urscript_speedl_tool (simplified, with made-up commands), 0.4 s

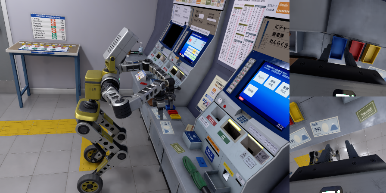R 174 646 1060, 20 98 3, 12 0 -99, 47. L 289 740 1372, 20 98 4, 22 0 -97, 41. Base. Camera 778, 5 44 89, 99 -11 0

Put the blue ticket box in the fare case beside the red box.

right: speedl(in_tool([0.000, 0.000, 0.000, 0.00, 0.00, 0.00]), a=5)
right: rq_move(145)
left: speedl(in_tool([-0.005, 0.000, 0.030, 0.00, 0.00, 0.00]), a=5)
left: rq_move(166)
set_base([0.000, 0.000, 0.000])
